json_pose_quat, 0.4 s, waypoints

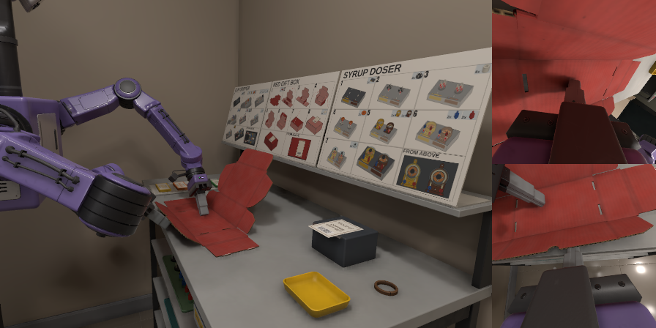R 408 -52 888, 71 9 -70, 12 -99 0, 0. L 550 36 876, 8 -55 -83, 11 -83 55, 0. Base. Camera 311 -922 1225, 37 91 -18, 93 -38 2
{"right": {"position": [0.408, -0.052, 0.888], "rotation": [0.023, -0.921, -0.056, -0.384], "gripper": 0.000}, "left": {"position": [0.550, 0.036, 0.876], "rotation": [0.288, 0.955, 0.062, 0.022], "gripper": 0.000}, "base": [0.000, 0.000, 0.000]}

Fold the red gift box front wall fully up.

{"right": {"position": [0.466, -0.043, 0.918], "rotation": [0.022, -0.920, -0.056, -0.386], "gripper": 0.001}, "left": {"position": [0.550, 0.036, 0.868], "rotation": [0.284, 0.957, 0.060, 0.017]}, "base": [0.000, 0.000, -0.001]}
